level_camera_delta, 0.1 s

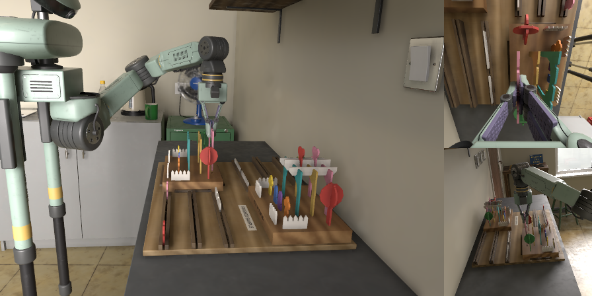R -25 228 1096, 0 100 0, -99 0 -12, 3. Base. Camera 386, 1 25 97, 100 -3 0

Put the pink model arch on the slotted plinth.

R500506500500500500497 B500500500
